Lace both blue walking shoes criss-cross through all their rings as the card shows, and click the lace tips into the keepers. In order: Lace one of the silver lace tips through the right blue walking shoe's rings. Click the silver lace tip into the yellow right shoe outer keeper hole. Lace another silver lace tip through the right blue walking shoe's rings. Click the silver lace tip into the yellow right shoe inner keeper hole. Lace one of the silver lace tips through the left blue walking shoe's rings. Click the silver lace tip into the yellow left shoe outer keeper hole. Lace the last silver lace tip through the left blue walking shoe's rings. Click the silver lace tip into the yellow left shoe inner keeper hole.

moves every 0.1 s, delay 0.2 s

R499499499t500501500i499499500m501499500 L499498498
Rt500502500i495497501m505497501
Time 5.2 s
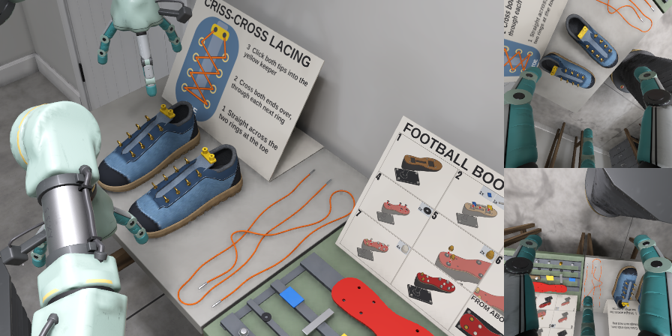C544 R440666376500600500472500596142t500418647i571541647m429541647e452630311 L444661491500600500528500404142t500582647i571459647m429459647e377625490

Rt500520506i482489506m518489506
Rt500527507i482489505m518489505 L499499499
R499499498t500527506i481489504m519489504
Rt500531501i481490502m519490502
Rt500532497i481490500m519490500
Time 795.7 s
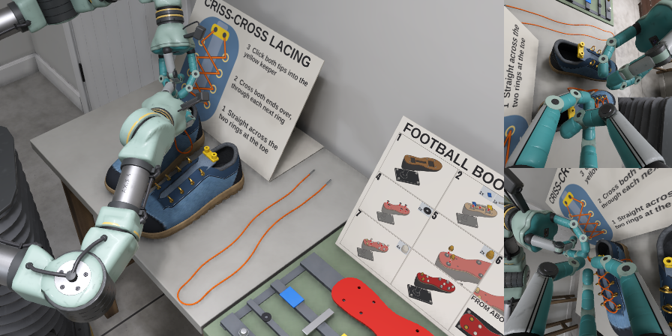C544 R455695504508542590496591458011t500486647i512507646m488507647e428691387 L455698517510574433476437426010t500472602i505498643m495499644e382672571

R499500503501504507500
R499501506501506513500
R499503507502508517500
R499503508502509519500
R499503508503509519500
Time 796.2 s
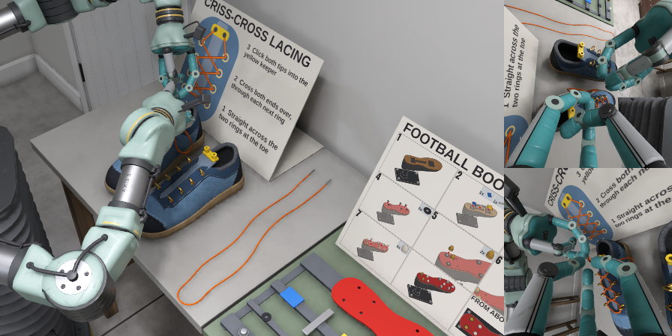C544 R455696504509542590489590459011t500486647i512507646m488507647e428691388 L455698517510574433476437426010t500472602i505498643m495499644e382672571

R499503509502507514500
R499504509501504509500
R499503509500502505500
R499503509
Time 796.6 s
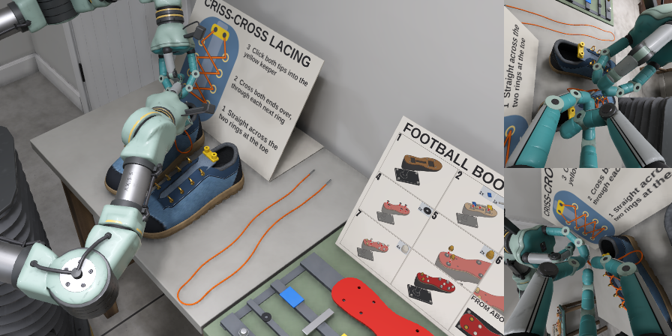C544 R455697507509541591468587463011t500486647i512507646m488507647e428693390 L455698517510574433476437426010t500472602i505498643m495499644e382672571

R499502508
R499501506
hold
R499499501
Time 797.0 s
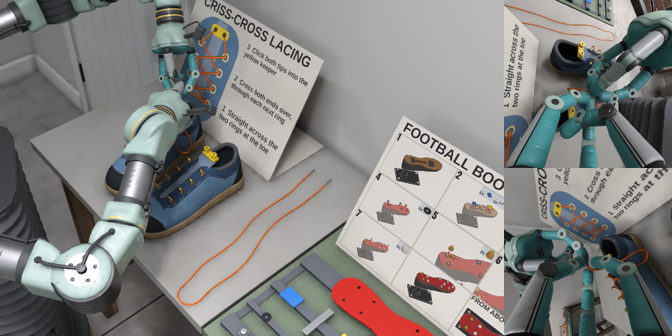C544 R455699510508542591462585464011t500486647i512507646m488507647e429693393 L455698517510574433476437426010t500472602i505498643m495499644e382672571

hold
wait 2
R498499501
hold
hold
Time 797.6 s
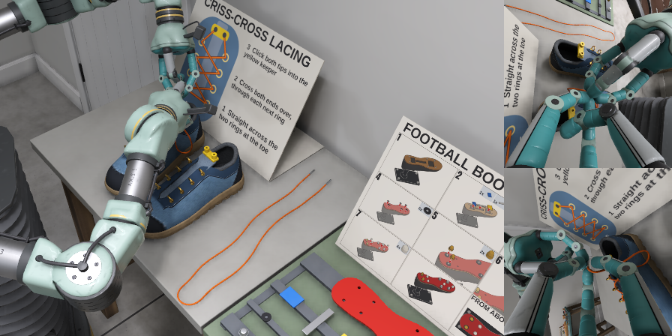C544 R455699511508542591462585464011t500486647i512507646m488507647e429694393 L455698517510574433476437426010t500472602i505498643m495499644e382672571

hold
Rt500509498i492495498m508496498
hold
Ri493496498 Lt500500499i496501499m506501498
Ri492496497m505497497 Li493502498m509501497
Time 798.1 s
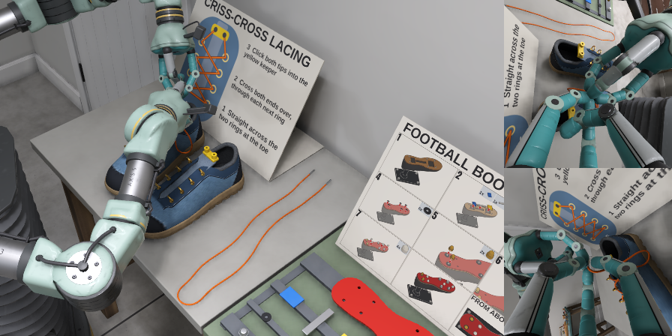C544 R455699511509542591462585464008t500488647i511506646m490506646e429694394 L455698517510574433476437426010t500472602i505498643m495498644e382672571

Rt500508497i489494495m508495495 Li491504497m512502495
Rt500511494i487493493m511493492 Lt500500501i490505495m514503493
Rt500514492i485493491m514492490 L499499499i489506492m516503490
Rt500515491i484492490m516492490 Lm517503490
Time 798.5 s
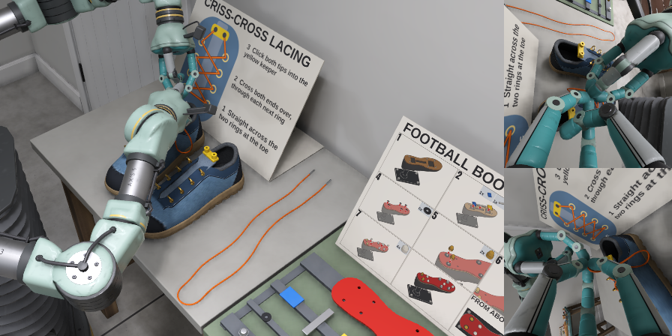C544 R455699511509542591462585464001t500492647i507504646m493504646e429694394 L455698517510574433476437426010t500472601i504497645m495498645e382672571

Rt500516489i484492489m516492489
hold
hold
hold
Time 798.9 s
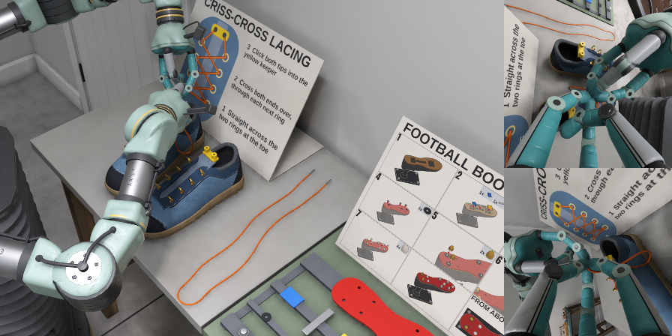C544 R455699511509541591462585465000t500493646i507504646m493504646e429694393 L455699517510574433476437426009t500472603i504499645m495499645e382672571

hold
hold
hold
hold
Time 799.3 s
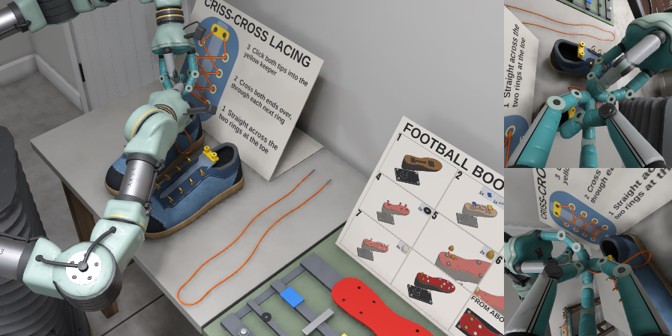C544 R455699511509542591462585464000t500494645i507504646m493504645e429694394 L456699517510574433476437426009t500472602i505499645m495499645e382672571

Li505497501m495497501
Li509495501m491495501
Lt500500498
Li508496502m491495501
Li501499501m495497501
Lm500499501
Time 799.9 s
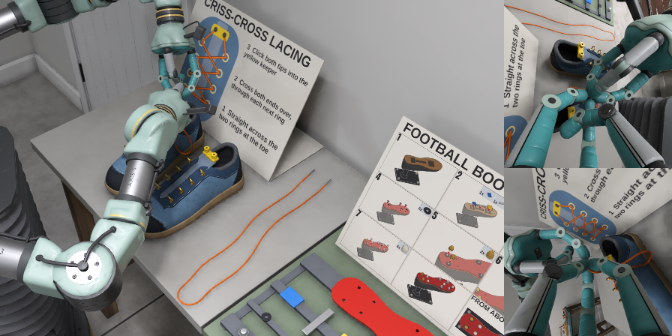C544 R455699511508542591462585464000t500494645i507504646m493504646e429694394 L456698517510574433476437426019t500472602i511495645m489496645e382672571

Lm503500501
Li499500500
Lt500500501
Lt500500502
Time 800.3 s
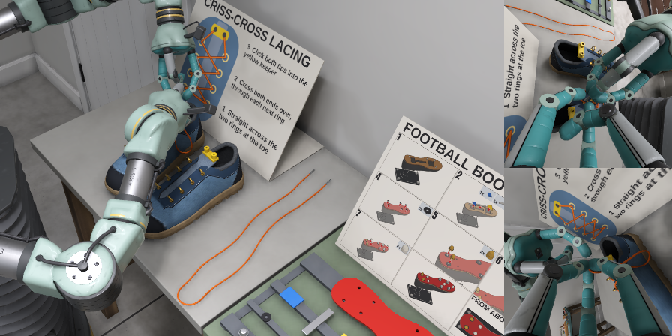C544 R455699511508542591462585464000t500494645i507505646m493505646e429694394 L456698517510574433476437426023t500472601i512494646m486493647e382672571

Rt500502500i495497498m504497498
Rt500503500i493495496m507494496
Rt500504499i489493494m510492494 Li500499500
Rt500507497i486492491m513491492 Lt500500498
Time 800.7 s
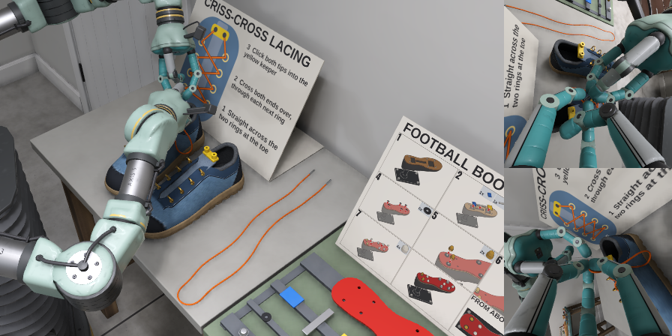C544 R455699511508542591462585464000t500494645i507504646m493505646e429694394 L456699517510574433476437426021t500472602i512494646m488493647e382672571

Rt500509496i485492491m514492492
Rt500511494i484493489m515492490
Rt500512493i483493489m516493490
Rt500513491i483494489m517494489
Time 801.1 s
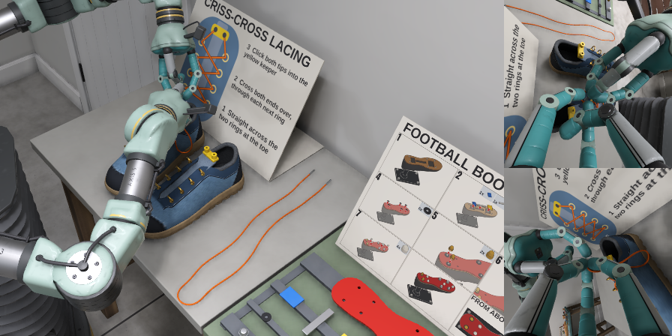C544 R455699511508542591462585464000t500492647i508503646m493503646e429694394 L456699517510574433476437426021t500472601i512493646m488493647e382672571

Rt500514490i483495489 Lt500500501
Rt500515490i482495489m517494489 Lt500500502
Rt500515490i482495489m517494489
Rt500515491
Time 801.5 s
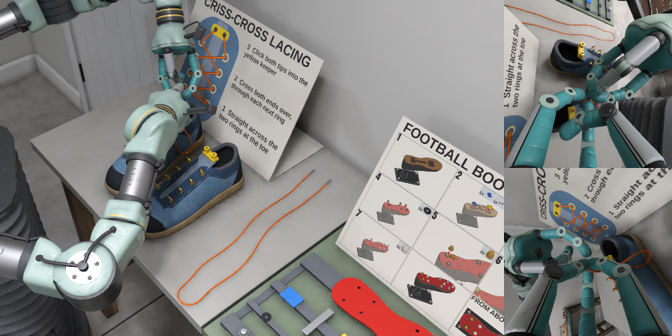C544 R455699511508542591462585464000t500494645i508504646m493504646e429694394 L456699517510574433476437426022t500472601i512493646m488493647e382672571

hold
Lt500500498
hold
hold
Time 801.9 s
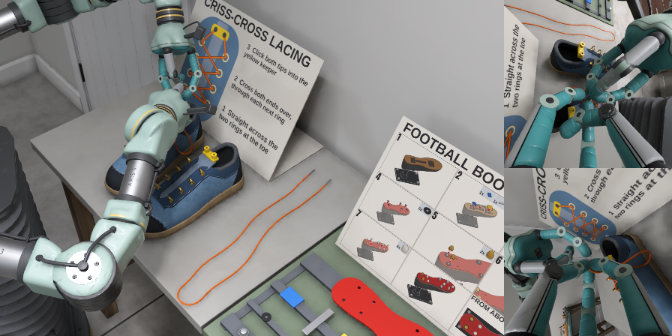C544 R455699511508542591462585464000t500495645i508506646m493505646e429694394 L456699517510574433476437426021t500472603i512493646m488493647e382672571

hold
Lt500500501
hold
Lt500500502
hold
L498499502
L498499506
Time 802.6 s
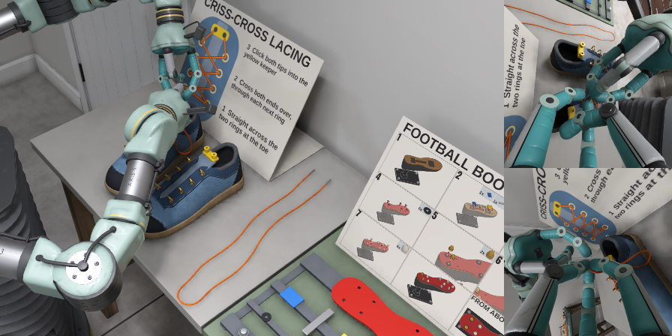C544 R455699511508542591462585464000t500496645i508506646m493505646e429694394 L456699517510574433476437426022t500472602i512493646m488493647e382672571

L497498512500500499500t500500498
L496497517500500498500
R499498500499500499500 L492496518501501495500
R498497501497500499500 L488494516502503491500
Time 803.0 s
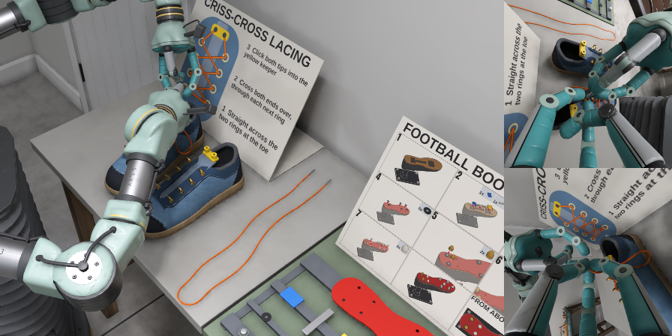C544 R455699511508542591462585464000t500496645i508506646m493505646e429694394 L455698519511574433476437426022t500472602i512493646m488493647e382672571

R498495503492499499500 L483494512503505486500
R497494505487498499500 L480494509504506483500t500500501
R497494506482498498500 L476495507504507481500t500500502e473515529
R497494507479497498500 L474496506505507480500
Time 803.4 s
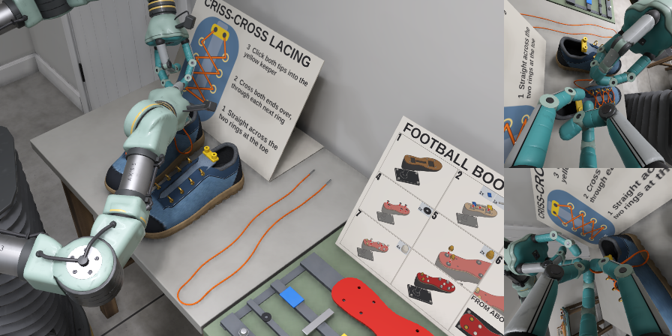C544 R455699512509544589462584462000t500496645i508506646m493505646e430692395 L453697524515574434469440426022t500472601i512493646m488493647e377672578

R497496507478497498500 L473499506505507480500
R497497507478497498500 L472501506506506480500
R497498507478497498500 L471504506507506480500t500500498
R497498508478496498500 L471505505507506480500
